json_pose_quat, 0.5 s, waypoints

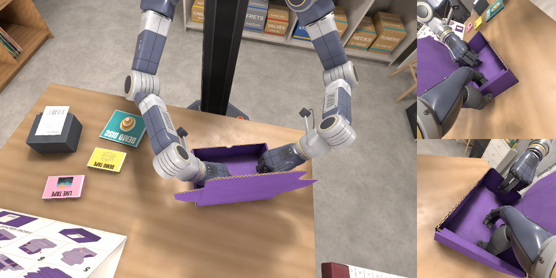R 535 -61 777, 1 0 -100, -10 100 0, 40, tips 15 18 124, 23 75 124, 6 71 124, -10 42 58, -21 41 53. L 509 120 803, 9 1 -100, -9 100 0, 7, tips 16 -38 123, 23 -60 123, 6 -59 123, -10 -43 54, -22 -41 51. Base. Camera 786 -120 1475, -50 6 -86, 3 100 5
{"right": {"position": [0.535, -0.061, 0.777], "rotation": [0.005, -0.049, 0.999, -0.001], "gripper": 0.040, "thumb": [0.015, 0.018, 0.124], "index": [0.023, 0.075, 0.124], "middle": [0.006, 0.071, 0.124], "ring": [-0.010, 0.042, 0.058], "little": [-0.021, 0.041, 0.053]}, "left": {"position": [0.509, 0.120, 0.803], "rotation": [0.046, -0.043, 0.998, 0.002], "gripper": 0.007, "thumb": [0.016, -0.038, 0.123], "index": [0.023, -0.060, 0.123], "middle": [0.006, -0.059, 0.123], "ring": [-0.010, -0.043, 0.054], "little": [-0.022, -0.041, 0.051]}, "base": [0.000, 0.000, 0.000]}

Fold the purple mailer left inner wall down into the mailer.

{"right": {"position": [0.535, -0.062, 0.760], "rotation": [0.000, -0.051, 0.999, 0.000], "gripper": 0.026, "thumb": [0.016, 0.024, 0.124], "index": [0.023, 0.071, 0.125], "middle": [0.006, 0.072, 0.124]}, "left": {"position": [0.510, 0.120, 0.802], "rotation": [0.120, -0.046, 0.992, 0.007], "gripper": 0.000, "thumb": [0.020, -0.069, 0.108], "index": [0.022, -0.049, 0.120], "middle": [0.005, -0.047, 0.118], "ring": [-0.011, -0.044, 0.056], "little": [-0.021, -0.041, 0.052]}}
